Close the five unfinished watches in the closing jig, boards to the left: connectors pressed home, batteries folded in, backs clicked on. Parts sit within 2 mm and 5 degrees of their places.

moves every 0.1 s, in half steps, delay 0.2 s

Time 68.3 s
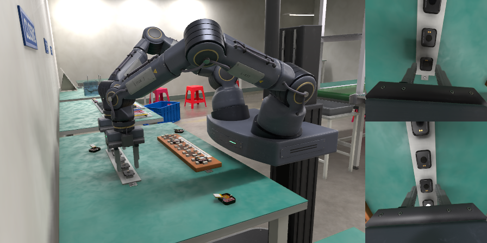C514 R431590507500600500408500460045e468487561 L451590460500600500592500540045e513496427

R502510501 L503510500
R502518501 L503518500
R503518500 L503518500e494520495
R501510498 L502512501
hold
R502500501
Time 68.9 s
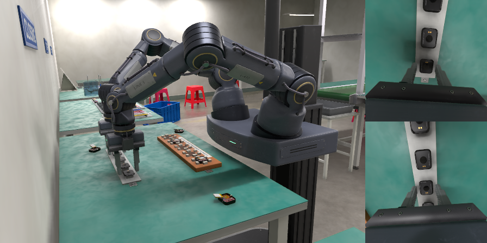C514 R431594507500600500408500460045e467489560 L451594460500600500592500540045e512498426

R502500501500500500485 L502498501502500501485
hold
hold
hold
hold
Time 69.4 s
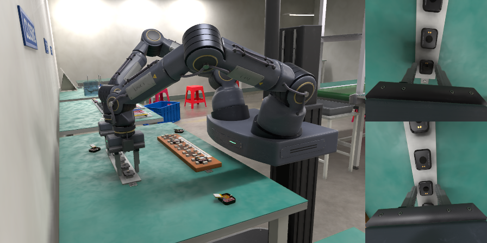C514 R431594507500600500408500460045e467489560 L451594460500600500592500540043e512499426

hold
hold
R503498500500500500495 L501498498500500500495
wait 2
R503482500 L503484500
R504468501 L504468501
R517460508 L519460504
R535464517 L536464512
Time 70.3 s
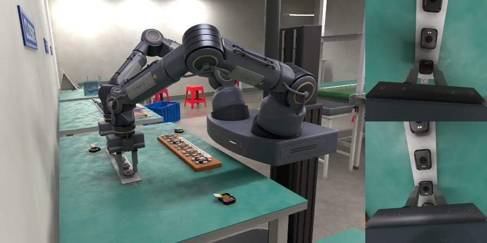C514 R431594507500600500408500460034e467489560 L451594460500600501592500540034e513499426

R557468528 L560468520
R573476535 L579476525
R585486544 L592486527
R592494547 L600494530
R597498548 L603498533e531464496
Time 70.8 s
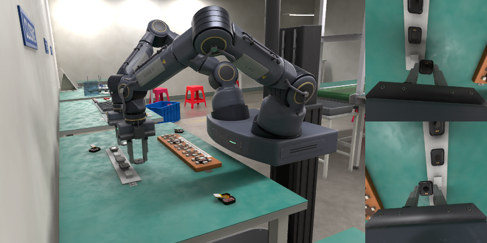C514 R441585512500600500408500460034e474479565 L462585464499600500592501540034e519488424

R597498548 L603500533e528468499
R594498548 L603500533e526468505
R597500548 L605500534e524466511
R595506547 L602504534e518470516
R589512545 L593510530e510476520
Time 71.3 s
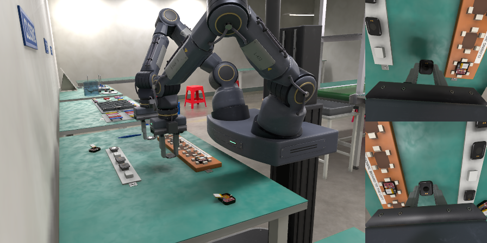C514 R465584524500600500408500460034e485467573 L487584472499600500592500540034e527478424

R575518537 L579518525e500486520
R557520528 L561520519e491496518
R534516515e495504496 L537516511e490502513
R518510509e496506499 L520508507
Re497504500 L508502503
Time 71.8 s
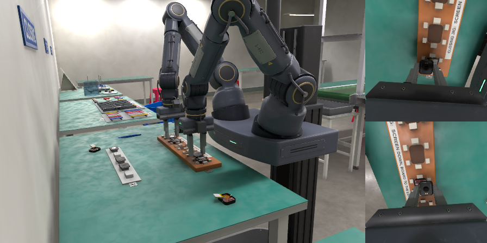C514 R485588534500600500408500460034e492462574 L509588479500600500592500540034e529472429

hold
hold
hold
hold
R503502500 L503504500
R503506500 L503508500
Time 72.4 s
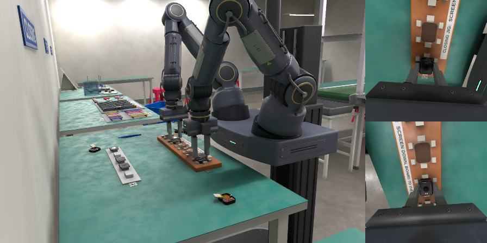C514 R487589535500600500408500460034e491463574 L511589479500600500592500540034e529472430

R503508500 L503508500
R503506500 L500506500
R502504501 L500506500
R502504501502500501510 L503504500500500500510
R503502500502500501508 L503502500500500500508
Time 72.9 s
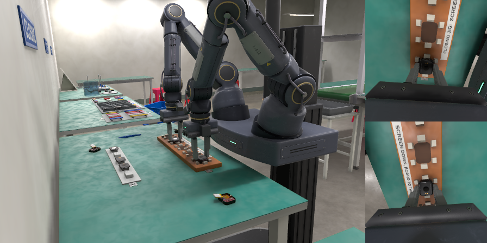C514 R487591535500600500408500460034e490463573 L511591479500600500592500540034e528473430

hold
hold
hold
hold
R502498501
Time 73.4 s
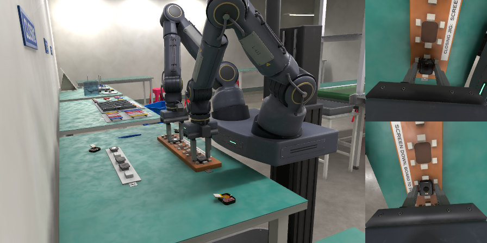C514 R487591535500600500408500460042e489464572 L511591479500600500592500540042e527474430

R502492501 L503492500
R503484500 L503486500
R503486500 L503488500
hold
hold
R501500498500500500472 L501498498500500500472
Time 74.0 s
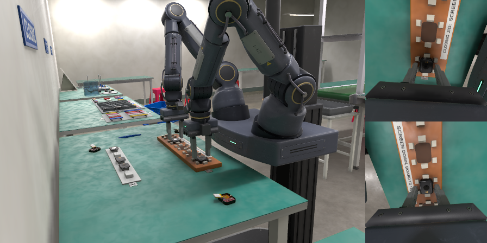C514 R488589535500600500408500460042e491462573 L512589479500600500592500540042e529472430

hold
hold
L502500501
hold
hold
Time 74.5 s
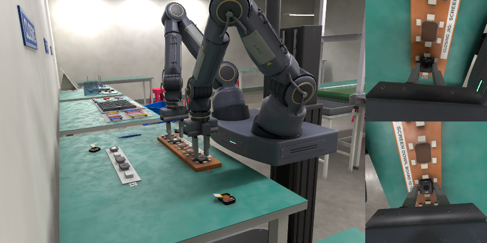C514 R487589535500600501408500460042e491462573 L512589479500600500592500540022e529472430

hold
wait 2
R502502501 L503504500
R500508500 L503508500
R500512500 L502510501
R501512498 L500510500
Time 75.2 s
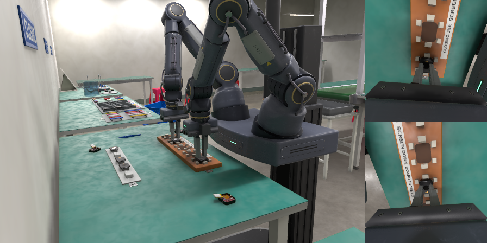C514 R487589535500600501408500460014e491463573 L511589479500600500592500540014e528473430

R503514500 L500516500
R503516500 L500518500
L502518501
hold
hold
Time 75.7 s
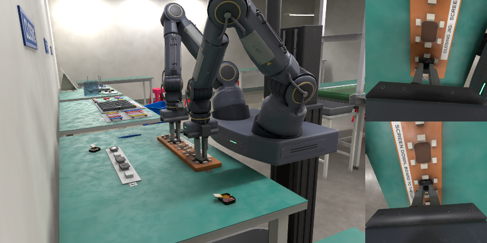C514 R487591535499600501408500460014e489463572 L512591479500600500592500540014e527473430

R503492500 L502492501
R500470500498500499535 L502470497500500500535
R484460498498504499500 L505460484
R467468497500510500500 L513468467500498500500
R442484494500518500500 L515486441
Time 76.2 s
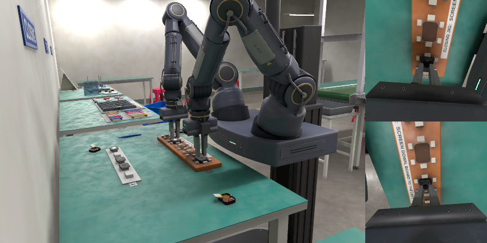C514 R487587535500600500408500461014e492462574 L511587479500600500592500540014e530472430

R419494491500522500500 L519496419500498500500
R406498492500526500500 L524500405500496500500
R399500491500528500500 L525498401e576492452
R396500492499530502500 L524498398500496500500
R393500489500532503500 L525500394
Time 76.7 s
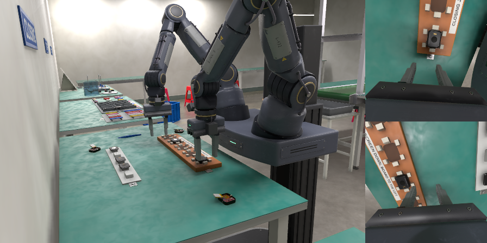C514 R468584533501600500403501478049e491464577 L516584460500600500591500542049e544467420

R394498490502532501500 L525500394500496500500
R394498490500530500500 L524500395
R394498490499530502500e457544487 L523506400497496500500
R394500490500530503500e456548485 L524514405
R394500490500530503500 L520522420500498500500
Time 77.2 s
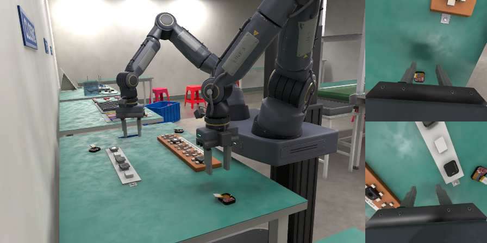C514 R440584531501600500400501505049e481472574 L521585433500600501590500544049e564465412

R393500489499530502500 L517524438500498500500
R394506490500530500500 L509518464
R400514492500528500500 L505508484
R419520494500522503500 L501502496
R438522496500518503500
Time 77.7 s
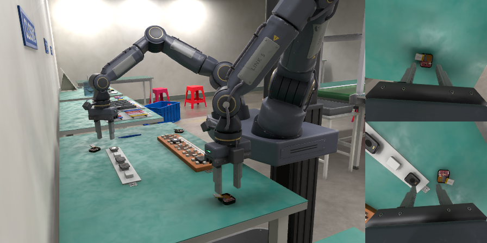C514 R413585528501600500405501531049e470486568 L525590417500600500589500546049e571467408

R462516497500512503500
R481508498
hold
hold
hold
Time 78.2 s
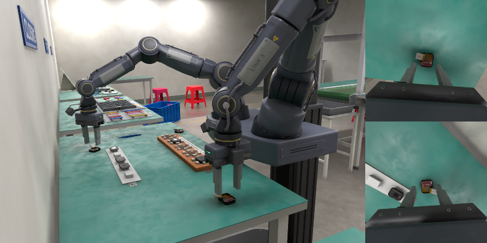C514 R401590527500600500409500542049e463497562 L525590417500600500589500546049e570468407

R500510503 L504510501500502500500
R500522503 L504520501
R500528503 L504526501500502500500
R502524501 L502524501
R502518501 L502518501
R502510501 L502512501
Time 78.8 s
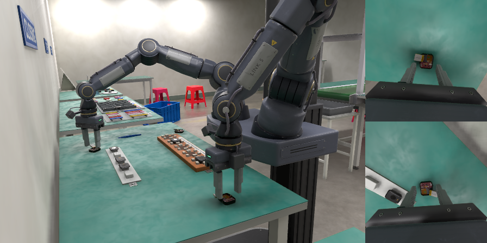C514 R401593527500600500409500542049e463499561 L525593417500600500589500545049e568470406

hold
hold
hold
R502498501500500500482 L502498501500500500482
hold
hold
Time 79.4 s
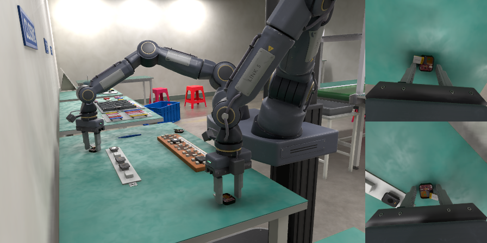C514 R401596527500600500409500542049e462501561 L526596417500600500589500545049e566471404

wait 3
R502500501500500500495 L502500501500500500495
hold
hold
R503484500 L502484501
R506468502 L500468503
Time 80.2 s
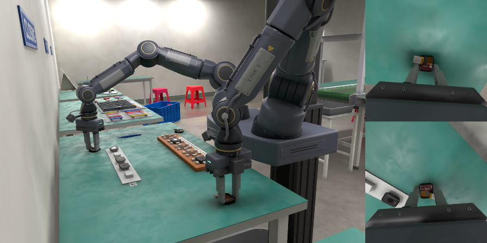C514 R401596527500600500409500542034e462501561 L526596417500600500589500545034e566471404

R521458506500494500500 L497460518
R540458513500488500500 L494462538
R564462521500480500500 L483462565500502500500e493482520
R585466530498474499500 L478464586
R603476533498470499500 L473476602500502500500
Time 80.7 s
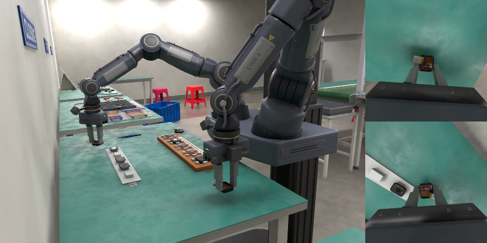C514 R406588529500600501407499537034e465494564 L524588422500600500589500545034e569467408

R612490534498468499500 L471492611500502500500
R615498534501466498500e549448547 L469500614
R616500535501464498500 L470500615502502501500
R618498536501464498500 L470498615502502501500
R616498535500466500500 L471498611502502501500
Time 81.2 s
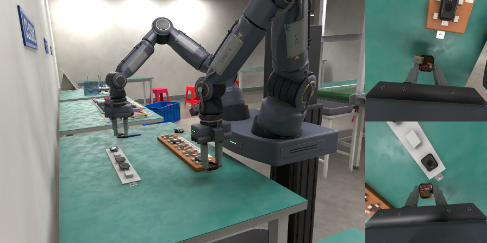C514 R433584537500600500400500509034e477477576 L517584449500600499590500543034e556466414

R616498535500464500500 L469500614500502500500e411522548
R613500536500466497500 L470500613500502500500
R615502534500466497500 L470502613
R609504532500468500500 L473504605502502501500
R589514528500472500500 L479514587
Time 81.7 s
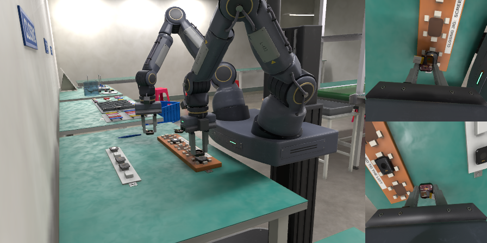C514 R462584546500600500402500478034e492465584 L509585478500600499591500541034e534470426

R570520520501480498500 L485522566502502501500
R540518510501488498500 L489518537
R519508504 L495508516
R509502502500498500500 L499502504
hold
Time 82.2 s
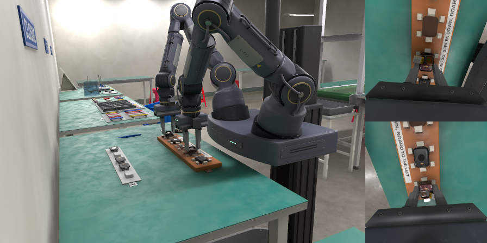C514 R479588551500600500408500460034e498461585 L504588496500600500592500540034e520475441

hold
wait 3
R501500498 L504500498
hold
hold
R501498498 L501498498
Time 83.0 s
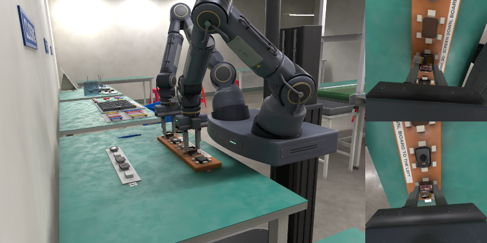C514 R480589552500600500408500460034e498461585 L504589496500600500592500540034e520475442

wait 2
R503504500 L503504500
R503510500 L503510500
R503512500 L503512500
R503510500 L502512501
R503506500 L503508500
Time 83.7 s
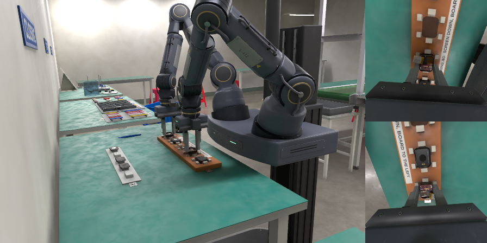C514 R480590551500600500408500460034e497462585 L504590496500600500592500540034e519476442

R503504500500500500514 L503506500500500500514
R501502498
hold
hold
hold
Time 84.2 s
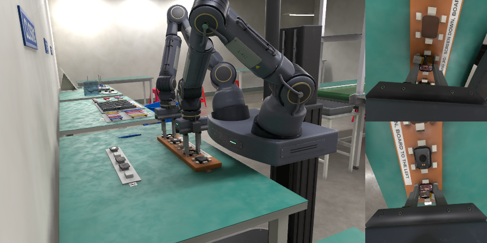C514 R480592551501600500408500460034e495463584 L504592496500600500592500540034e518477443

hold
L500498500
R498490499 L497490498
R491480498 L490480497
R480482497 L481482496
R474490498 L474490498
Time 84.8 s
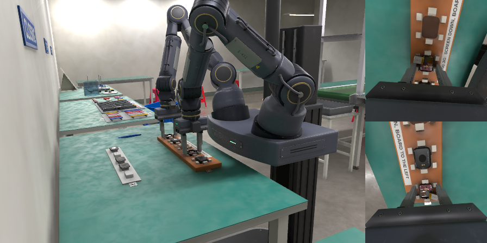C514 R480591551501600500408500460048e495463584 L504591496500600500592500540048e518477442

R481502496 L481502496
R492508494 L492510494e492514491
R502512491 L502512491
R502510494 L504510495
R502508497 L502510497
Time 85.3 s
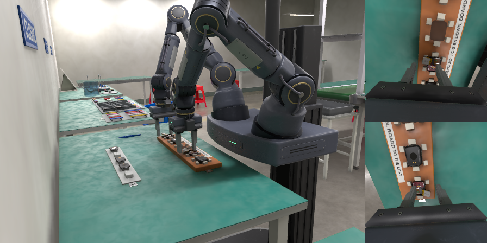C514 R475590550501600500408501460048e495464585 L499590495500600500592500540048e518478440

R503508500 L503510500
R503508500 L503508500
R503510500 L503510500
R503510500499500502500
hold
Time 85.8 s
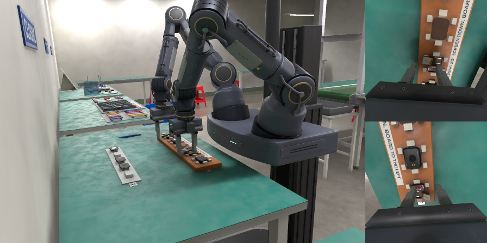C514 R475592550501600500408501460048e492465584 L499592494500600500592500540048e517479440

hold
R502500507500500497500 L502500504501500496500
R503492512503500492500 L504492511502500491500
R506492522507500488500 L506492522505500486500
R509494524506500485500 L508494526508500486500
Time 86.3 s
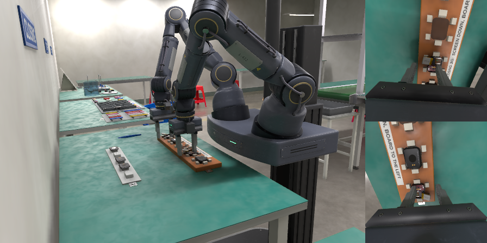C514 R475592550502600501408502460048e492465584 L499592494502600501592498540048e517480439

R508496519503500490500 L508496519
R507492510 L507492510502500497500
R509486504 L508488506
R510484503 L509486504
R515486504499500504500 L515486504498500503500
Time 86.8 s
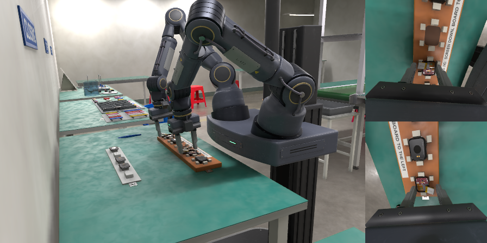C514 R476591554511599505409512460048e493466587 L500591499511599505591488540048e515483438

R518486506497500508500 L518486506497500508500
R522488507496500509500 L524488508494500511500
R526492509494500511500 L527492508496500512500
R527500508496500512500 L528500509496500512500
R527506508497500510500 L527508508496500509500
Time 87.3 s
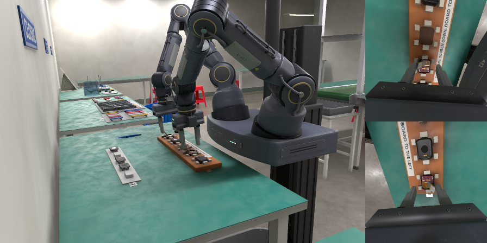C514 R479587556508600503409508460048e499461587 L503587500508600504591492540048e518478441

R521512506498500506500 L521514506
R515516504 L515516504499500502500
R510516500 L509516502
R506514499 L506514499
R503510500 L503512500
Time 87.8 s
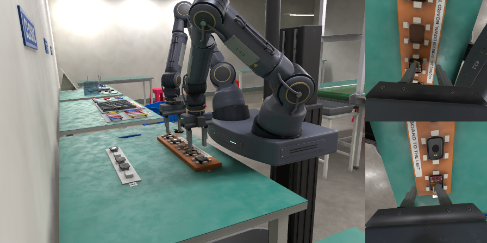C514 R485589558500600500408500460048e502460587 L509589502500600500592500540048e518475448

R503508500 L503510500
R501504498
hold
hold
hold
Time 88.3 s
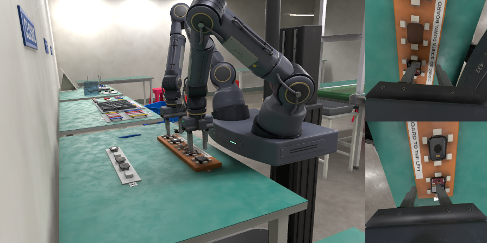C514 R486592558500600500408500460048e499461586 L510592502500600500592500540048e517476450

R502484501 L501484498
R498466499500500500497 L500466497500500500497
R487460490 L486460492
R468468479 L466468485
R442482464 L438482473e500516457
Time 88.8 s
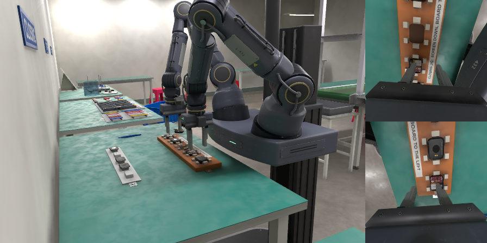C514 R485588558500600500408500460048e503459587 L509587502500600500592500540048e519474448

R423492452 L417492464
R409498444e437536490 L403500456
R402498441 L397500454500502500500
R401500442 L394500455
R400498440 L394498455
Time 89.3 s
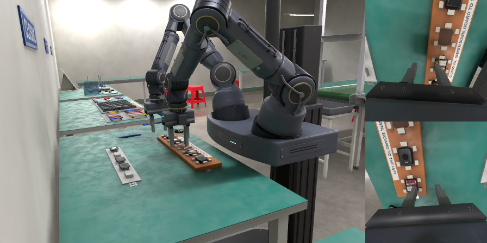C514 R467584547500600500408500460045e497462585 L490584494500600500592500540045e519478439

R399498438 L392498454
R399500438 L392500454
R402508441 L397508454e470556497
R408516443 L401516458
R425522453 L419524464
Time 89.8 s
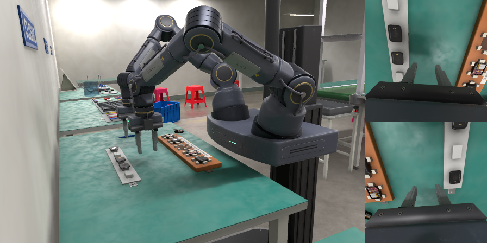C514 R440585532500600500408500460045e481474578 L462585483501600500592499539045e513488436

R444524465 L439524474
R466518482 L465518483
R484508491 L485508494
hold
L500500500
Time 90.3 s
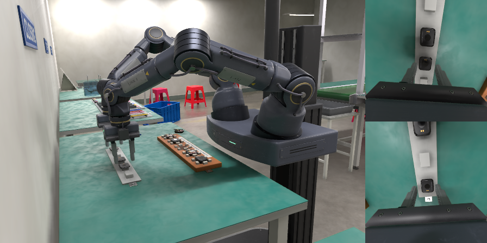C514 R425590523500600500408500460045e470486569 L445590476501600500592499539045e507500438

hold
hold
R500510500 L503508500
R500518500 L503518500
R502520501 L503520500
R503512500 L502512501
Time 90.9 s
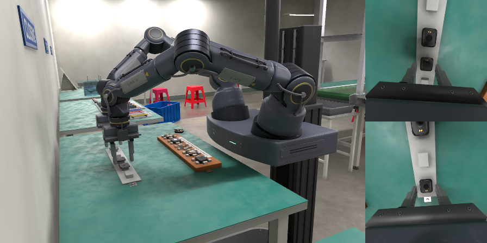C514 R424591522500600500408500460045e469487569 L445591476500600500592500539045e506501438

L503504500502498501500
L503500500
hold
R501498498500500500485 L502498501500500500485
hold
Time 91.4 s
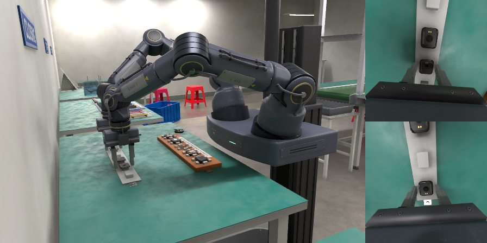C514 R424594523500600500408500460045e468489568 L445594476500600500592500540045e506503438

hold
hold
hold
L501498498
R501498498500500500495
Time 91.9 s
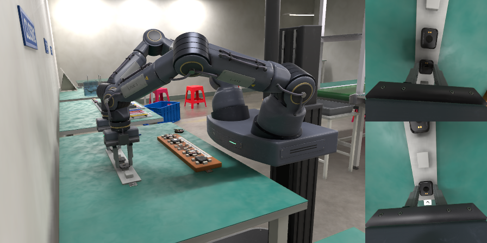C514 R424594522500600500408500460034e468489568 L445594476500600500592500540034e505503438

L501498498500500500495
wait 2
R501482498 L501482498
R504466501 L506468499
R517458508 L518458503
R534464518 L538464513
R554470531 L559468522e521462486
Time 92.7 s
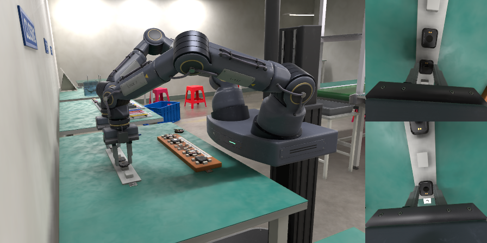C514 R424591522500600500408500460034e469487569 L445591476500600500592500540034e506501438

R573476540e538456539 L578476529e526458485
R585486547 L590486533e527458488
R593494553 L599494538
R594498551 L599498538
R594498551 L601500536
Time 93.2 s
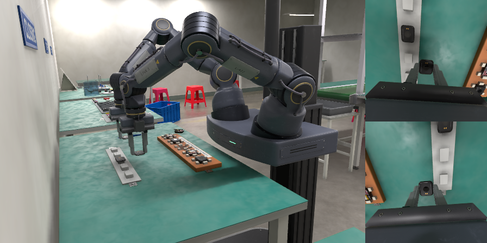C514 R439585531500600500408500460034e478476577 L460584481500600500592500540034e512490435

R596500552 L601500536
R594500551 L601500536e518468513
R590504550 L598504536e512474517
R585510547 L592510534e506480522
R570518540 L575516527e499488524
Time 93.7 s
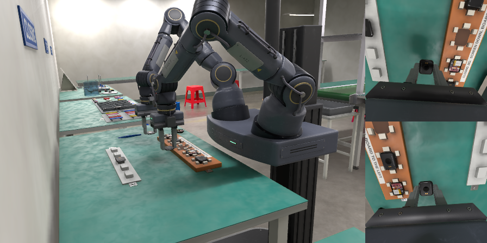C514 R462585544500600500408500460034e492465584 L485585491500600500592500540034e518479437

R555522529 L560522520e495496524
R534516518 L538518513e494500518
R517508508 L518508506e497502508
hold
R504500501
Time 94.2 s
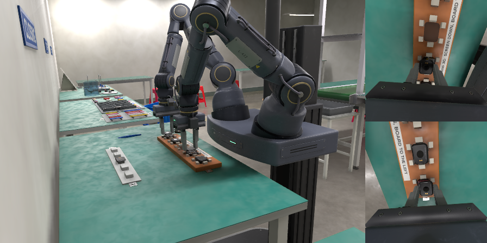C514 R478589553500600500408500460034e498462586 L503589498500600500592500540034e518476443

R503498500
hold
L503500500
R503502500 L503504500
R503504500 L503506500
R503506500 L503508500
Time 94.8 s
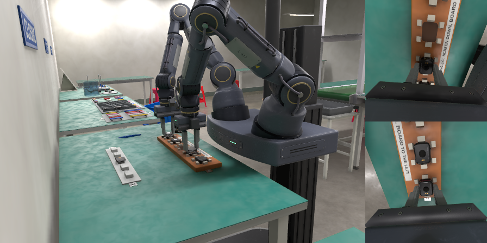C514 R479589553500600500408500460034e498462586 L503589498500600500592500540034e518476443

R503506500 L503506500
R503506500 L503506500
R503504500500500500510 L502504501499502502510
R503500500500500500508 L502502501499500502508
L503500500500500500500
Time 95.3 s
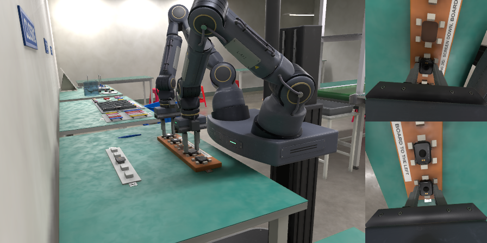C514 R479591553500600500408500460034e496463585 L503591498500600500592500540034e517477444

hold
hold
hold
hold
R501492498 L501492498
